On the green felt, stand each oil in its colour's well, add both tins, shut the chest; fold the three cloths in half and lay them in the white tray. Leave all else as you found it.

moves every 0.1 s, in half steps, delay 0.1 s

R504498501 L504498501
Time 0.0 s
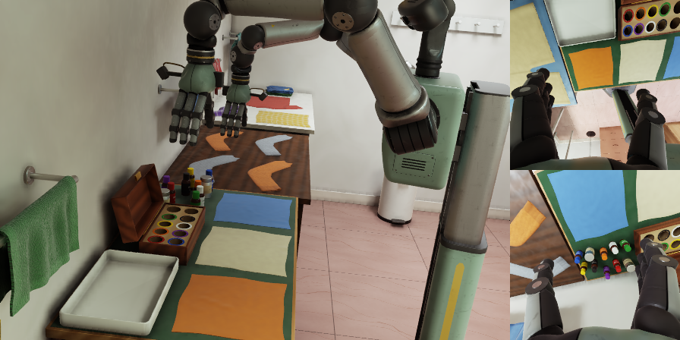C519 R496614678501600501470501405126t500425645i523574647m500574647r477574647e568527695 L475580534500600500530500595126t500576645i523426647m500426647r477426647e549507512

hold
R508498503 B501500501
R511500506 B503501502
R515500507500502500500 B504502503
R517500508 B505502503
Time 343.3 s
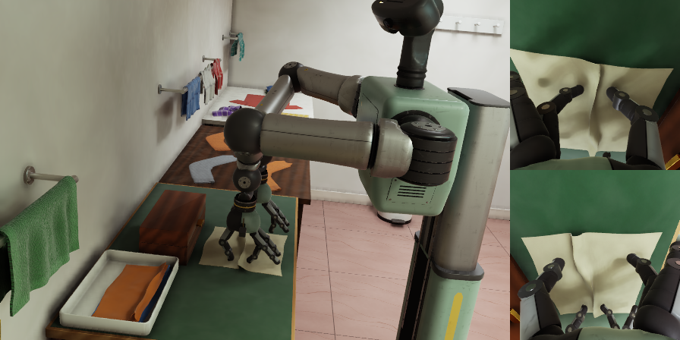C519 R515677621500600500600500491099t500441645i523603629m500558647r477603629e539569680 L506681579500600500400500510034t500527645i523397629m500475647r477398629e504573514

hold
Lt500499501
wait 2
R501498498
hold
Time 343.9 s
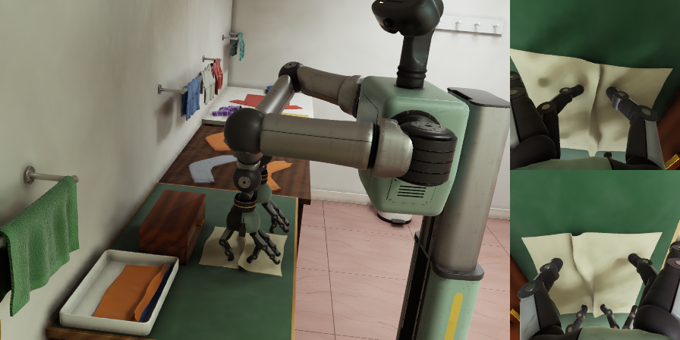C519 R515677621500600500600500491102t500439645i523603629m500559647r477603629e539569680 L506681579500600500400500509033t500526646i523397629m500475647r477398629e504573514

R498498499 L502504497t500500499
hold
R498498499 Lm500499500
hold
R500498497
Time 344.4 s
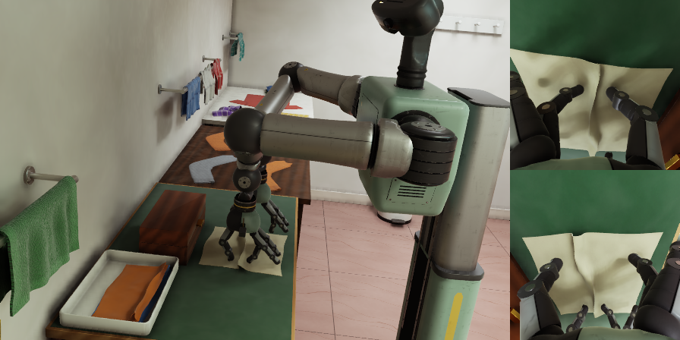C519 R514677621500600500600500491102t500439645i523603629m500559647r477603629e539569680 L506681579500600500400500510034t500527645i523397629m500475647r477398629e504573514

R500498497
R498498499
hold
hold
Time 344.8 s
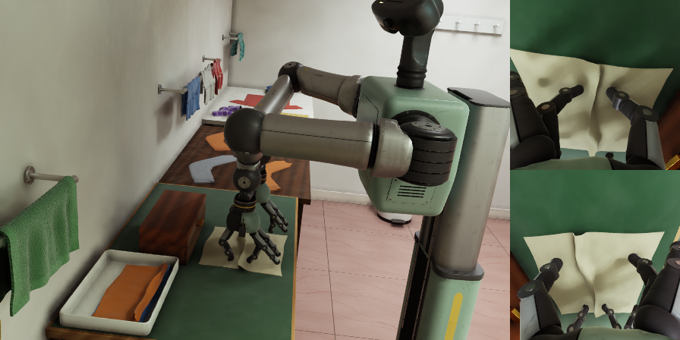C519 R514677621500600500600500491102t500439645i523603629m500559647r477603629e539569680 L506681579500600500400500509034t500527645i523397629m500475646r477398629e504573514

R501498498
R501500498
Lm500499501
R501504498 Lt500500501
R501506498
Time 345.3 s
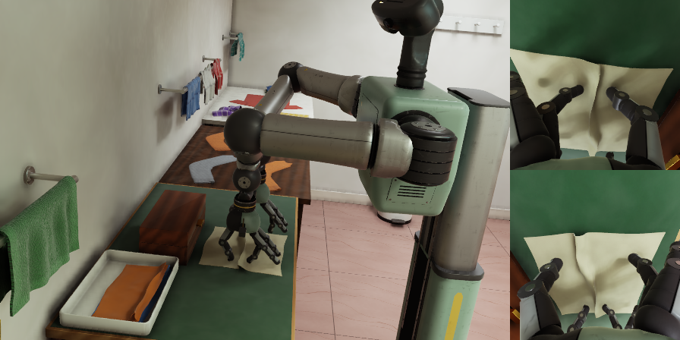C519 R513677621500600500600500491102t500439645i523603629m500559647r477603629e539570680 L506681579500600500400500509034t500527645i523397629m500475646r477398629e504573514

R501508498
R501510498
R501512498
R502510497
